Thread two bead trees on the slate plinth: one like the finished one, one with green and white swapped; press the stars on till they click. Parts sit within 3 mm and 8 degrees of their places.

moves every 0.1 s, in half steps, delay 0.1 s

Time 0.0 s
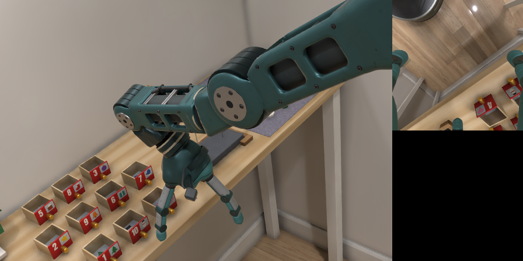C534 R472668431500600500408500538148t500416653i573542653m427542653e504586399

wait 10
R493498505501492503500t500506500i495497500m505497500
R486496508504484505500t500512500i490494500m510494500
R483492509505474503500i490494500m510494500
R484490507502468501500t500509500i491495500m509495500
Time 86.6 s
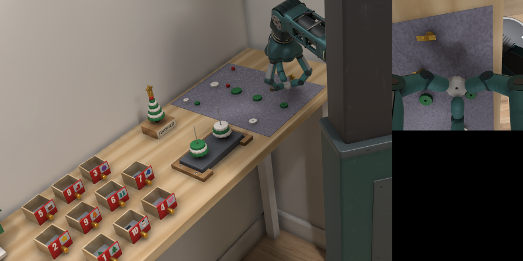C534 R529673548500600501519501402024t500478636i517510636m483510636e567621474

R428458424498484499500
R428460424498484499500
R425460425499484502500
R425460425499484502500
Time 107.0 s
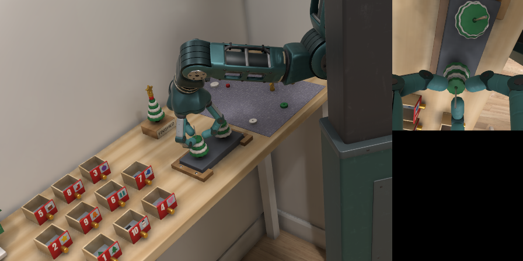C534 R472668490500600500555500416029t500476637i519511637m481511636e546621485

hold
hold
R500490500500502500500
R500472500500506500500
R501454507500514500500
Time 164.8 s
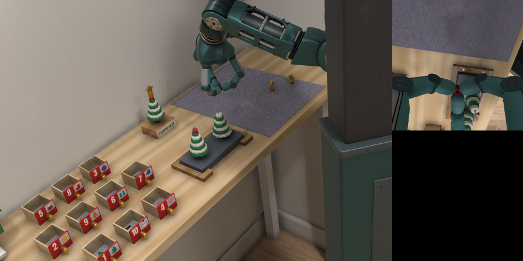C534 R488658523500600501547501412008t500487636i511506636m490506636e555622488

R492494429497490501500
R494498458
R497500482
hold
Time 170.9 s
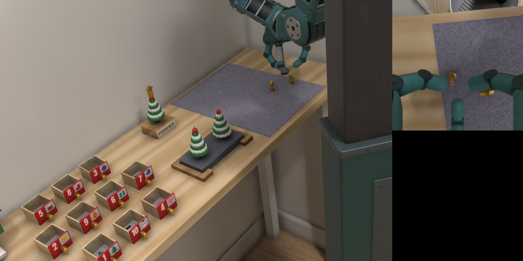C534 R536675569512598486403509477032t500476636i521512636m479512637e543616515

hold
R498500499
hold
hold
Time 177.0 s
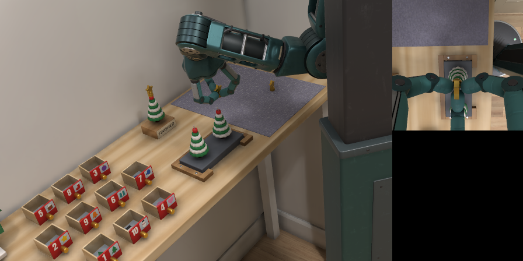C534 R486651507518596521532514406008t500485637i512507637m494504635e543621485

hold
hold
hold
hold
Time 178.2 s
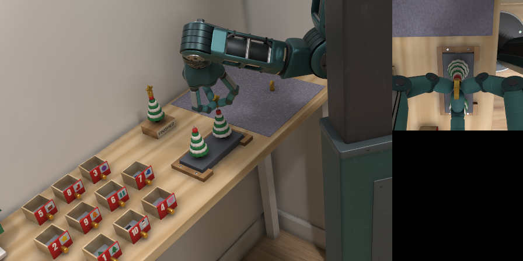C534 R485657506512598517531512406008t500485637i512507637m494504635e547621485

R500508500
R500508500
hold
R500502500
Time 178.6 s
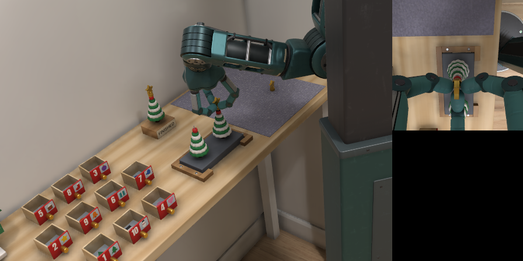C534 R485659506512598517531512406008t500485637i512507637m494504635e547622485

hold
hold
Rt500507495i492495493m504498497
R500502500t500511492i487492489m509496493
Rt500513490i484490486m511494491
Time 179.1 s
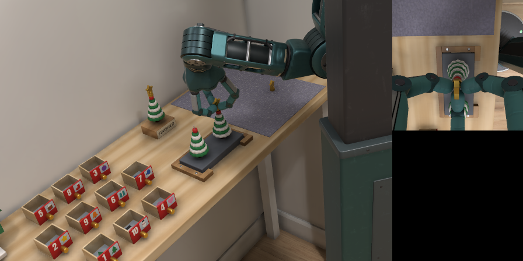C534 R485659506512598517531512406008t500485637i512507637m494503635e547622485

R500504500
R500506500i483490486m512494491
R500510500t500514489i482489484m513493489
R500514500499500502500t500516488i481488482m515492487
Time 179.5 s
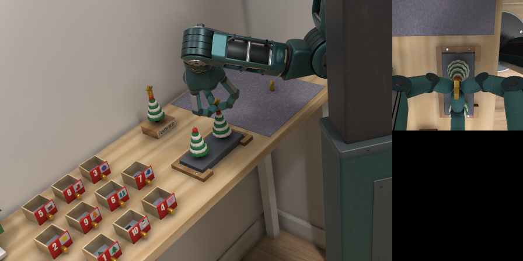C534 R485659506512598517531513406008t500485637i512507637m494503635e547621485

R502518501t500517486i479487480m517491485
R502522501t500517487m517491486
R500526500t500516488i479488482m517490483
R500526500
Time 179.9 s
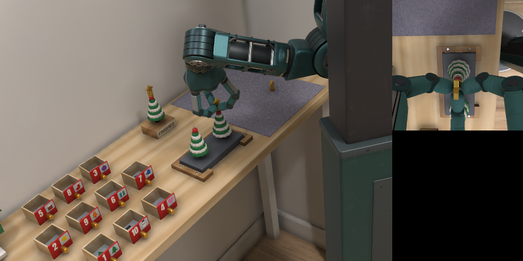C534 R485660506511598518531514406008t500485636i513507636m494504634e548621485

R500524500
R500516500
R500510500
R500504500
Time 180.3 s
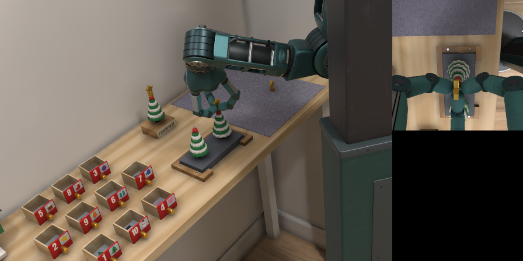C534 R485660506511598518531514406008t500485636i513507636m494503634e548622485

R500500500
hold
hold
R500500500500500500500t500513491i483490487m514492488
Rt500505497i494496496m505497496
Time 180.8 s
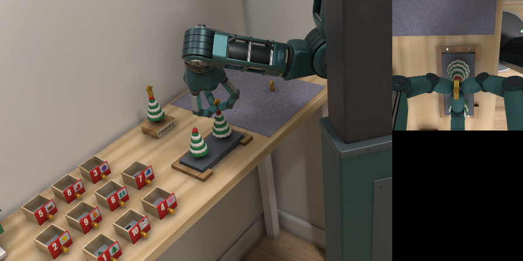C534 R485659506511598517531513406008t500485637i512507637m494503635e548622485

Rt500499500i501500500m499500500
Rt500498500
Rt500497500i502501500m498501500
Rt500497500i503502500m497502500
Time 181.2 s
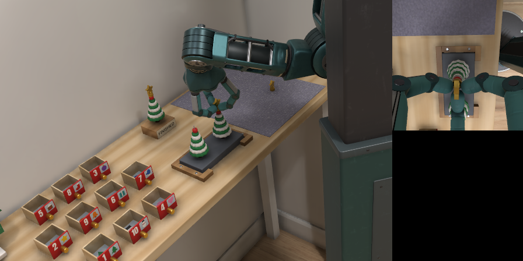C534 R485659506512598517531513406009t500484637i513507637m494504635e548622485

Rt500495500i505503500m493504501
Rt500492500i508505500m487507501
Rt500494500i506503500
Rm492505501
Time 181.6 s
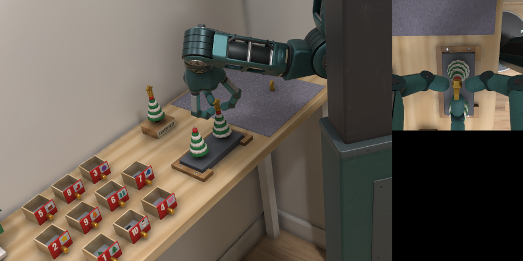C534 R485659506512598517531513406025t500477637i519511637m485509635e548622485

hold
hold
R500498500t500501500
R502480501
R505460507
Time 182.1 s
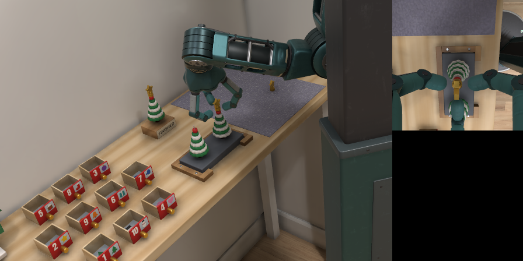C534 R485659506512598517531513406031t500475637i521512637m480512636e548622485

R521452535500498500500
R540460564498496499500
R554486584498496499500
R559512591498496499500
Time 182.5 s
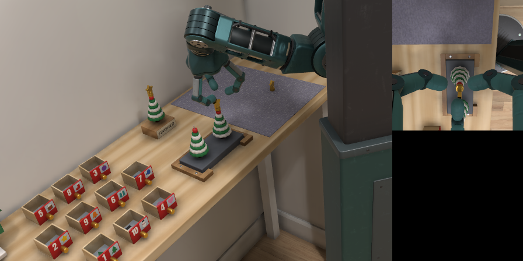C534 R491650514511598516533512406031t500476637i521512637m480512636e552622487

R560532592501496498500
R557542590500496500500
R556548587500496500500
R556548587500496500500
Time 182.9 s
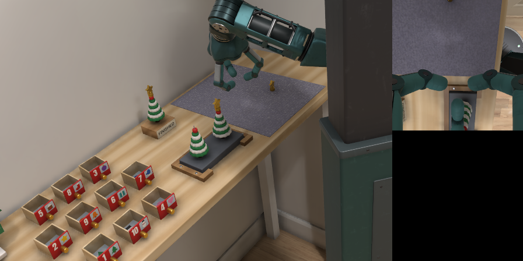C534 R503657533511598515535510407031t500476637i521512637m480512636e562622485

R555548589501496498500
R557550590501496498500
R555550589502494501500
R552548583
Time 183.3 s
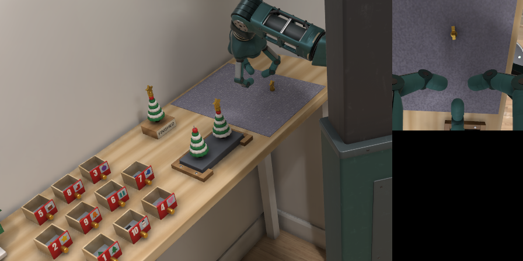C534 R515667551512598515538509408031t500476637i521512637m480512636e563622482

R538546563500498500500
R524540539501498498500
R511526518
hold
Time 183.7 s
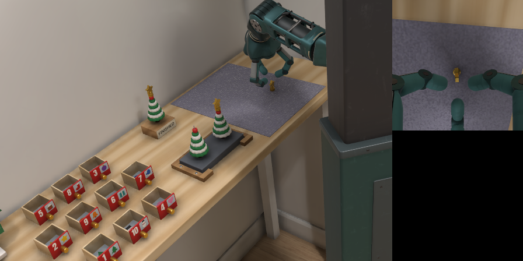C534 R522676562512598515540509409031t500476637i521512637m480512636e561622484

hold
hold
hold
R497512501500504500500
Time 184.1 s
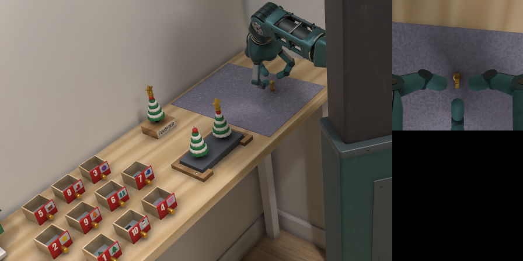C534 R522676562512598516540510409031t500476637i521512637m480512636e561622483

R497524501500506500500
R497532501500506500500
R498532499500504500500
R498526499
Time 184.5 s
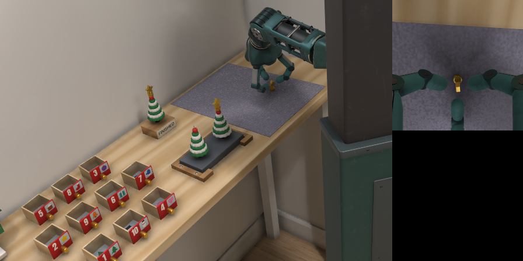C534 R522680563512598515537510408031t500476637i521512637m480512636e560622484

R500518500
R500512500
hold
hold
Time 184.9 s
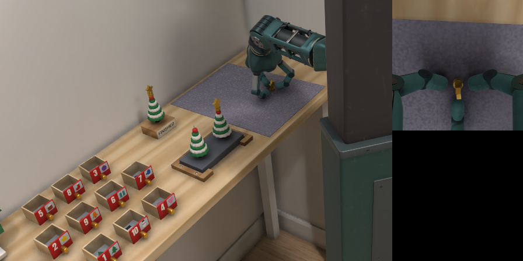C534 R522684563512598515537510407031t500476637i521512637m480512636e560622485

hold
Rt500505500i496497500m504498500
hold
Rt500505500i496497500m504498500
Rt500504500i495497500m504498500
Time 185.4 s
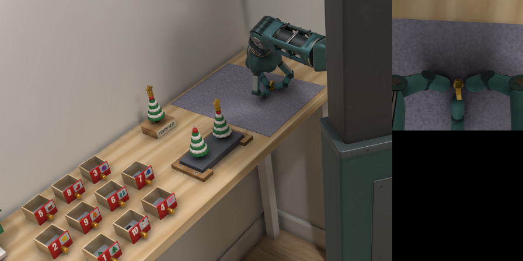C534 R522685563512598515537510407023t500481637i517510637m483510636e560622485

Rt500504500i495497500m504498500
Rt500504500m504498500
Rt500504500i495497500m504498500
Rt500504500i495497500m504498500
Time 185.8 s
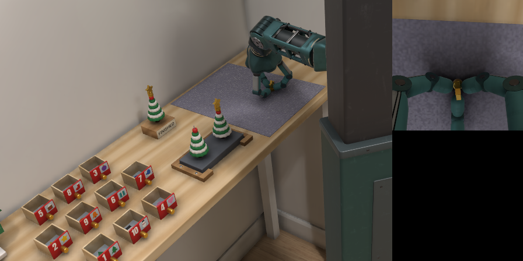C534 R522685563512598515537510407013t500485637i512507637m487508636e560622485

Rt500500499i498499500m504498500
Ri500500499m504498500
Rm504498500
Rm504498500
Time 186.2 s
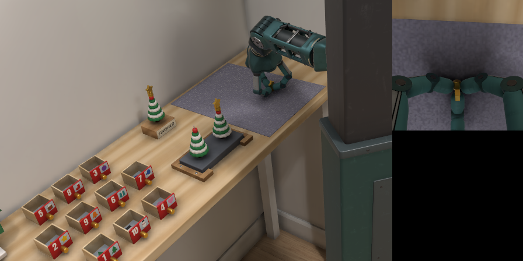C534 R522684563512598515537510407010t500485637i512507637m491505636e560622485

Rm504497500
Rt500501499i497499498m501499498
Rt500504498i494497496m503498496
hold
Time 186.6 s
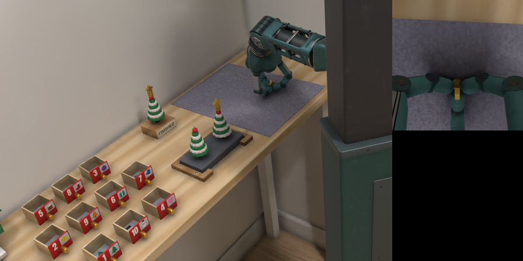C534 R522685563512598515537510407008t500485636i512507637m493504636e560622485

R501492498t500503499i495497497m501499499
R498474496t500503498
R488454481
R473436462501500498500
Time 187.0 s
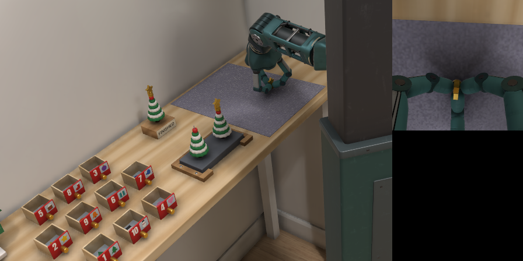C534 R522681562512598515537510407008t500485637i512507637m493504635e560622484

R460430441
R451434428503500499500t500504498m502499499
R447440419t500504497i495496496
R444442417501498498500t500505497i494496496m503498498
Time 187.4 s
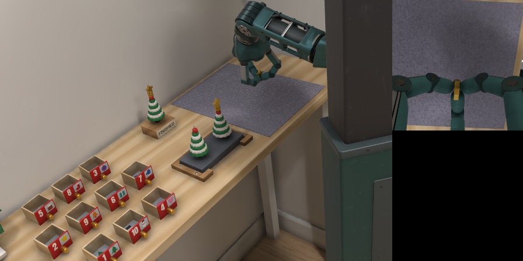C534 R513668550513598517537511408008t500485637i512507637m493504636e563622483

R443440419
R443440419501498498500
R442442416
R440446415499500497500
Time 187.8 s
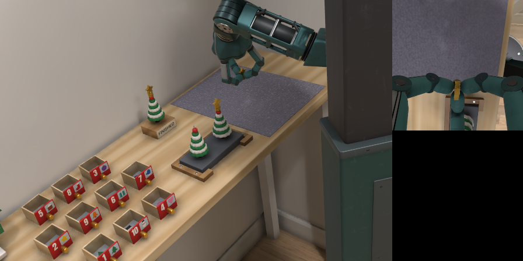C534 R501655533513597519538513408008t500485637i512507637m493504636e561622486

R439456413499500497500
R435474408501498498500
R434490405501498498500
R434498405
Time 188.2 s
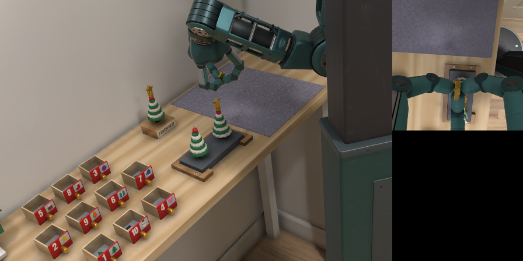C534 R487648512514597520539513409008t500485637i512507637m493504636e546621486

R436504406501500498500
R437512409501500498500
R448516422t500504497i495496496m502499500
R461514443498498499500i494496495m502499499
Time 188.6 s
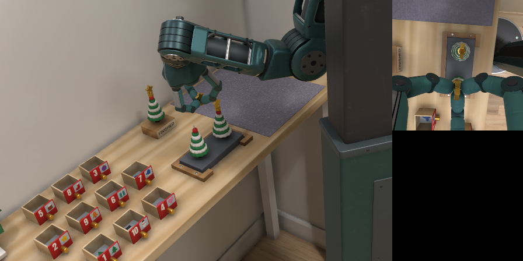C534 R475649496516596522540514409008t500485637i512507637m493504636e535619482

R479510468t500505496i494496495
R491504488500500500500t500504497i496497496m501499499
Ri496497496
Ri496496496
